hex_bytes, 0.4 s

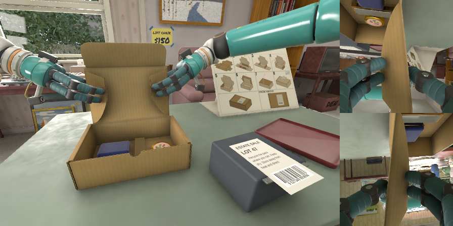R -36 93 398, -82 46 -34, 36 -5 -93, 22, tips 0 -19 144, 12 19 145, -12 21 146. L -181 96 358, 87 46 17, -22 6 97, 27, tips 0 22 144, 12 -21 146, -12 -23 146. Base. Camera 249, 0 39 92, 100 0 0

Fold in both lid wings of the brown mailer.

8027C081B8837CE89ADFC80080E7FB8007F08048007F180580884380E7A27EF794CED8007EF80180080F7FF800800800800800800
